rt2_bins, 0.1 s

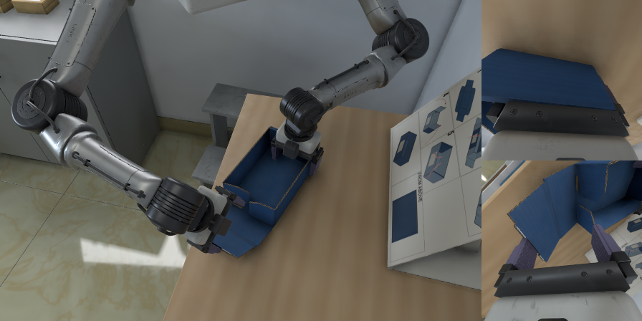R 505 -272 95, -12 47 -87, -45 76 47, 94. L 382 -17 24, 0 1 -100, 85 52 0, 94. Camera 869 -386 733, -59 26 -76, 44 90 -4

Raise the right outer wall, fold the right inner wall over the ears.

0 122 138 140 122 127 129 0 128 128 128 128 128 128 0
